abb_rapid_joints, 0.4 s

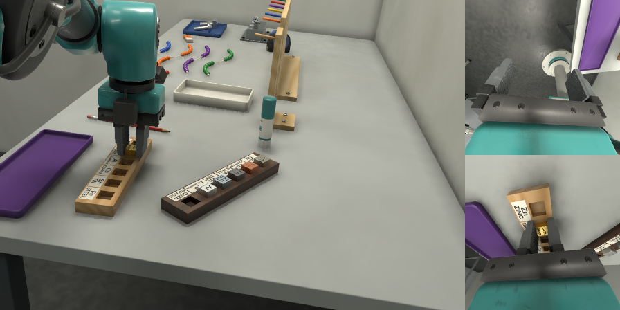R joints -26 76 48 -19 67 12, 773 95 31, -1 1 -100, 39 -92 -1, 19. L joints 3 31 90 -23 60 8, 644 391 202, 0 0 -100, 0 -100 0, 94. Camera 218 -356 384, 80 39 -45, 47 -88 8
T_ROB_R: MoveAbsJ [-26.2,75.7,47.8,-19.1,66.9,12.2], vmax, fine, tool0;
T_ROB_R: g_MoveTo 19.4;
T_ROB_L: MoveAbsJ [3.3,30.8,89.8,-23.2,60.3,8.4], vmax, fine, tool0;
T_ROB_L: g_MoveTo 94.0;

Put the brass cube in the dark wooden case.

T_ROB_R: MoveAbsJ [-26.4,75.1,47.6,-18.9,67.8,12.1], vmax, fine, tool0;
T_ROB_R: g_MoveTo 0.0;
